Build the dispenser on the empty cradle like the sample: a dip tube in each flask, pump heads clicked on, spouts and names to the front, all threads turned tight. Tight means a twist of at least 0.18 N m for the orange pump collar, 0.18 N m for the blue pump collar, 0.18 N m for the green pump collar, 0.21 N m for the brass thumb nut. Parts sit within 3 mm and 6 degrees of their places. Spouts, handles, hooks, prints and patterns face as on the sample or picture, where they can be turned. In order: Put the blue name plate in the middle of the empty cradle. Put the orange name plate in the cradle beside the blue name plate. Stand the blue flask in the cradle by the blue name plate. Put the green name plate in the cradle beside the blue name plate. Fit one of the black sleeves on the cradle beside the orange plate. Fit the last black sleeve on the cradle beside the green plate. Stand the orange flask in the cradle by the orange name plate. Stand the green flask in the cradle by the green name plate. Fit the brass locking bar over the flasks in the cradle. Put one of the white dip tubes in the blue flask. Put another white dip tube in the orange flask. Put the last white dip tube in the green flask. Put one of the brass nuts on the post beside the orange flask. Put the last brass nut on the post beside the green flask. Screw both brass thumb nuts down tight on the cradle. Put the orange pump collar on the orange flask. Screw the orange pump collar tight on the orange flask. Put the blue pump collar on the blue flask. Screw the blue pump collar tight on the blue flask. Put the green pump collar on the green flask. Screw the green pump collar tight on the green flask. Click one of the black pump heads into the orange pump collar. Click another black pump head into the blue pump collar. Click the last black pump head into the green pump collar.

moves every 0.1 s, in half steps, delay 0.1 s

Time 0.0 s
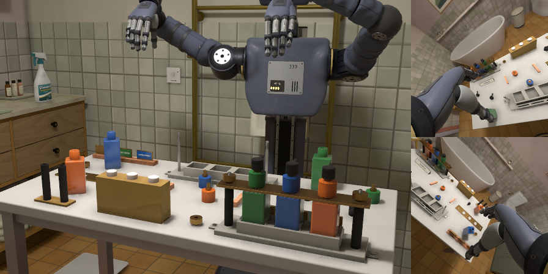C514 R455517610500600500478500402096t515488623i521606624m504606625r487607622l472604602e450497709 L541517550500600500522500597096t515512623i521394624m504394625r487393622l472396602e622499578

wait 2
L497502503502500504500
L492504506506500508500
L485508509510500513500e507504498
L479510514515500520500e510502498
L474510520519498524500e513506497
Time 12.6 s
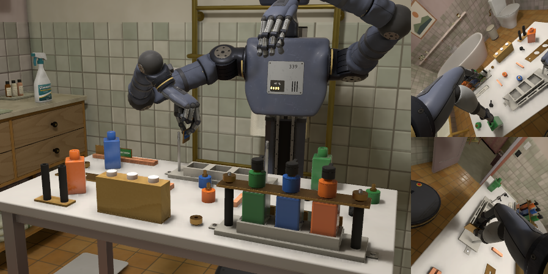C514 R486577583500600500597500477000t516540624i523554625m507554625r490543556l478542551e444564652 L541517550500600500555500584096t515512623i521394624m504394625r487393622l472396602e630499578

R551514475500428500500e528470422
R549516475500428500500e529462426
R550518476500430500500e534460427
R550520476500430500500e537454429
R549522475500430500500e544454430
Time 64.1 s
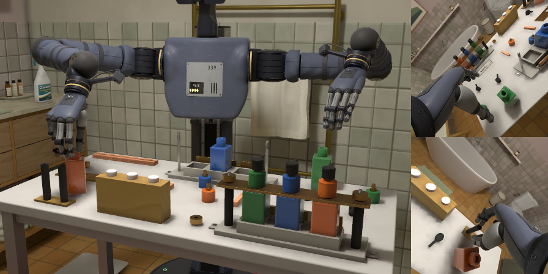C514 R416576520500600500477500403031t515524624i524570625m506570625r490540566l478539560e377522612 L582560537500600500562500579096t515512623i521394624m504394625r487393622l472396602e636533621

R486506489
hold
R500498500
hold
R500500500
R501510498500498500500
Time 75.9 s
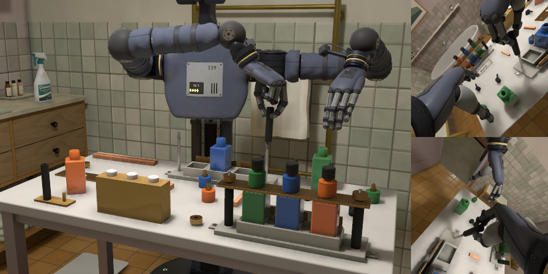C514 R540556544500600500592500460009t515533624i524558625m506556625r490543556l478542551e442515578 L582560537500600500562500579096t515512623i521394624m504394625r487393622l472396602e636533621

R499488502t500508498i498496499m500496498
hold
hold
Ri499495498
hold
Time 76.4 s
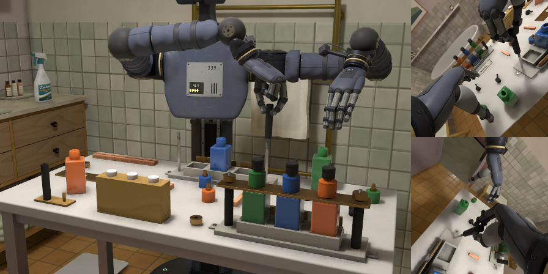C514 R540554545500600500592500460010t515532624i523559625m506556625r490543556l478542551e442514579 L582560537500600500562500579096t515512623i521394624m504394625r487393622l472396602e636533621

R497504500
R496508499
R496510499
R497512500
R499512502
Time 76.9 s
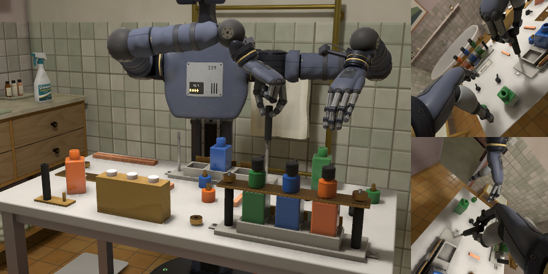C514 R540555544500600500592500460010t515532624i523558625m506556625r490543556l478542551e442515578 L582560537500600500562500579096t515512623i521394624m504394625r487393622l472396602e636533621

R499510502
hold
hold
hold
R499514504496500499500
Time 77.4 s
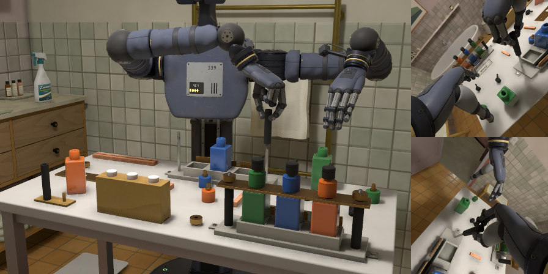C514 R539557545500600500592500460010t515532624i523558625m506556625r490543556l478542551e441516578 L582560537500600500562500579096t515512623i521394624m504394625r487393622l472396602e636533621

R499530507491500498500
R499550507493500499500e488512498
R499564504494500501500e494514498
R497578503t500510497
R500582500t501511497i499495499
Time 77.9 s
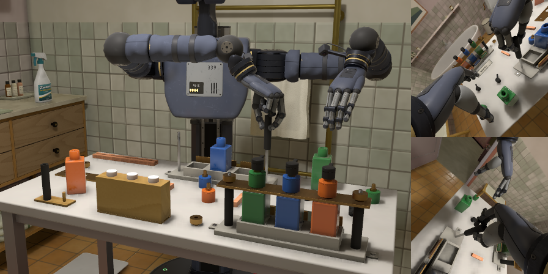C514 R539567546500600494592497460010t514532624i523558625m506556625r490543556l478542551e439518578 L582560537500600500562500579096t515512623i521394624m504394625r487393622l472396602e636533621

R500570500t500509497i499496499
R499560502
R499540502
R500522500
R500510500
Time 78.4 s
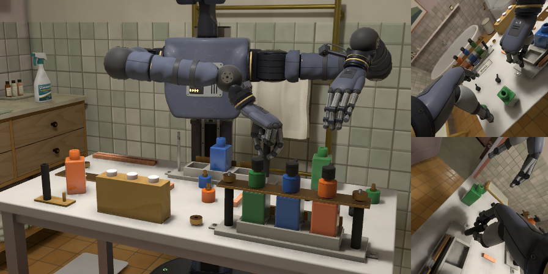C514 R539584546500600494592498460010t514532624i523558625m506557625r490543556l478542551e439528577 L582560537500600500562500579096t515512623i521394624m504394625r487393622l472396602e636533621

R500504500
hold
hold
R499504502
R499506502
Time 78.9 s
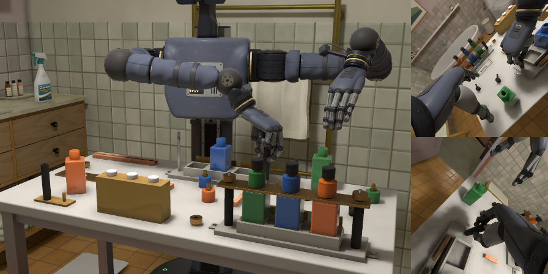C514 R539586546500600494592498460010t514532624i523558625m506557625r490543556l478542551e440528576 L582560537500600500562500579096t515512623i521394624m504394625r487393622l472396602e636533621

R500506500
R500502500
hold
hold
R499504502
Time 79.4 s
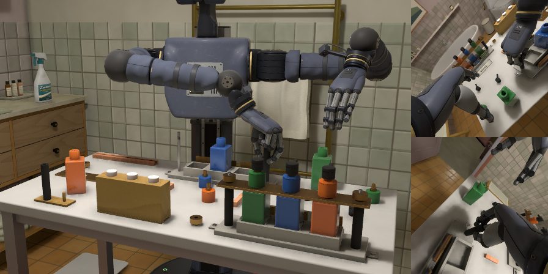C514 R539587546500600494592498460010t514532624i523558625m506557625r490543556l478542551e440529576 L582560537500600500562500579096t515512623i521394624m504394625r487393622l472396602e636533621

R499508502
Rt501509498
hold
R500500500
hold
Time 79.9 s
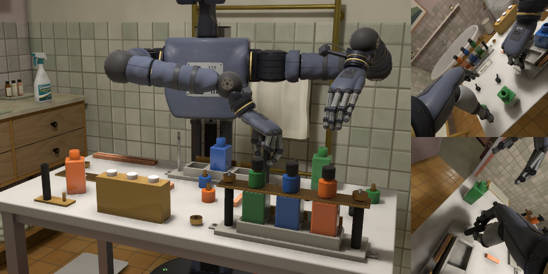C514 R539588546500600494591498460010t515532624i523558625m506557625r490543556l478542551e440530576 L582560537500600500562500579096t515512623i521394624m504394625r487393622l472396602e636533621

Rt501507498m500497499
Rt500502500i500499500m500499500
Rt500499500i500501500m500501500
Rt500498500i500502500m500502500
Rt500497500i500504500m500504500
Rt500496500i500504500m500505500
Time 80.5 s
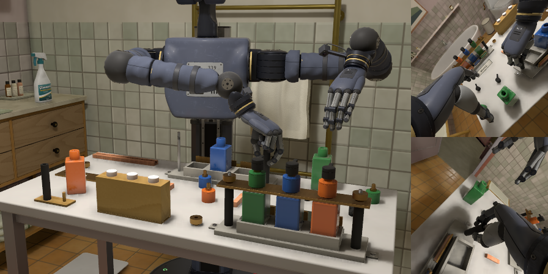C514 R539588546500600494592498460014t515530624i523560625m506558625r490543556l478542551e440530576 L582560537500600500562500579096t515512623i521394624m504394625r487393622l472396602e636533621

Rt500492500i500509500m500512500r500498503l501498502
Rt500495500i500508500m500510500r500497504l500499503
Rr500498506l501498506
Rr500499504l500499504
hold
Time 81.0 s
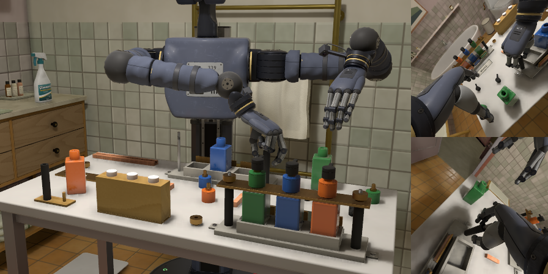C514 R539588546500600494592498460031t514524624i523570625m506570625r490540561l479540555e440530576 L582560537500600500562500579096t515512623i521394624m504394625r487393622l472396602e636533621

Rr500500502l500500502
R500496500r500500502
R500482500r500500502e499484502
R500466500r500500502l500500502e499478502
R499448502r500500502e497470503
R497436500e496464505
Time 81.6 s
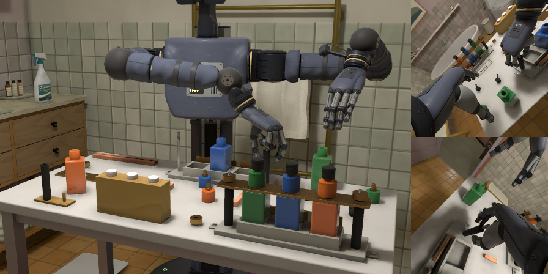C514 R539584546500600494592498460032t514524624i523570625m506570625r490540565l478540558e440527577 L582560537500600500562500579096t515512623i521394624m504394625r487393622l472396602e636533621

R496434499
R488440498
R464450494
R438462488
R413476483
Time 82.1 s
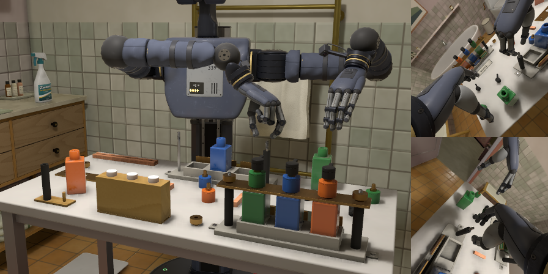C514 R536568545500600494592498460032t514524624i523570625m506570625r490540566l478540560e436519578 L582560537500600500562500579096t515512623i521394624m504394625r487393622l472396602e636533621

R400486480503498500500e419502517
R393494480e415510521
R394498481e417514525
R396502479e422516529
R396504479503500500500e428516532
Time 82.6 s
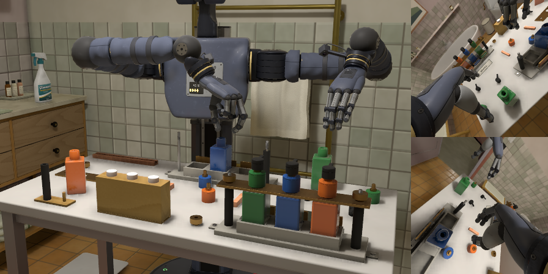C514 R509565540500600495592498460032t514524624i523570625m506570625r490540566l478540560e414521583 L582560537500600500562500579096t515512623i521394624m504394625r487393622l472396602e636533621

R394508481
R394508481
R396510479502500501500
R396510479
R396512479502500501500e457512534
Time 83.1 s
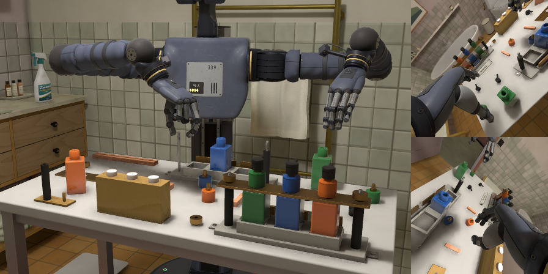C514 R480566535501600496592498460032t514524624i523570625m506570625r490540566l478540560e395527593 L582560537500600500562500579096t515512623i521394624m504394625r487393622l472396602e636533621

R396512479502500501500e458512536
R396512479503500500500e466514532
R396514479e472514528 Le502500501
R396514479502500501500e477518522
R397512481502498501500e481510520
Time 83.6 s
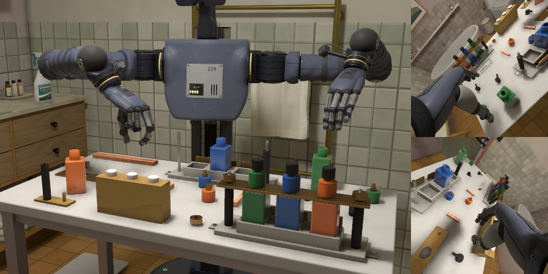C514 R452570529501600498592498460032t514524624i523570625m506570625r490540566l478540560e384531602 L582560537500600500562500579096t515512623i521394624m504394625r487393622l472396602e635534621

R396518482e486512514
R396516479502500501500e490508512
R396516479
R397516481502500501500
R400516480
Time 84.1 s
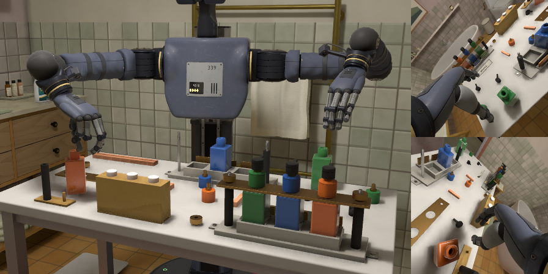C514 R423574524500600499592499461032t514524624i523570625m506570625r490540566l478540560e381534606 L582560537500600500562500579096t515512623i521394624m504394625r487393622l472396602e636533621

R407516481502500501500
R429514486
R455508492
R480502496
R496500499
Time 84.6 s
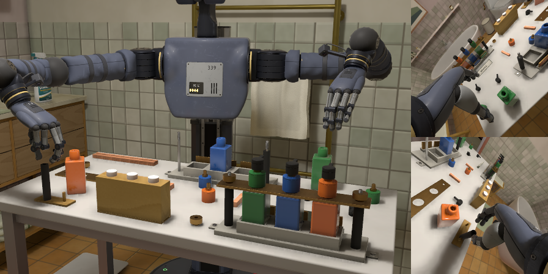C514 R401578520500600500592500461032t514524624i523570625m506570625r490540566l478540560e383536603 L582560536500600500562500579096t515512623i521394624m504394625r487393622l472396602e636533621

hold
R500500500
R500502500
R499510502
R497522503500502500500
R496530502e496506502
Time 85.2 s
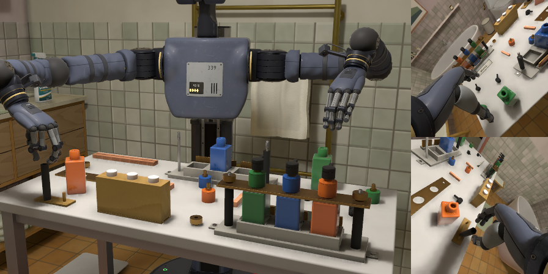C514 R401579519500600500592500461032t514524624i523570625m506570625r490540566l478540560e383537603 L582560537500600500562500579096t515512623i521394624m504394625r487393622l472396602e636533621

R497534500
R500528500
R502520501
R500508500
R500502500
